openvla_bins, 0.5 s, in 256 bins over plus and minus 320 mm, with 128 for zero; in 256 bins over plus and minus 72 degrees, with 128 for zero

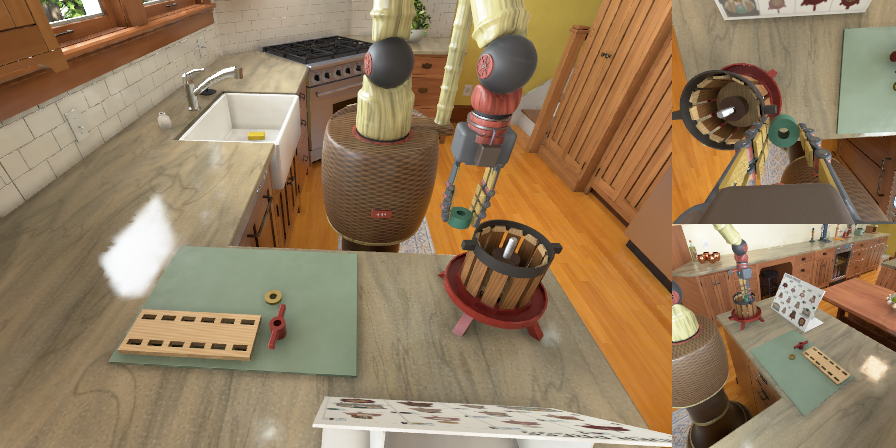R 253 -24 689, -2 79 61, -100 -5 3, 44. Base. Camera 653, 1 -79 -62

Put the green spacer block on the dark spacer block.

166 133 119 128 128 128 63 128 128 128
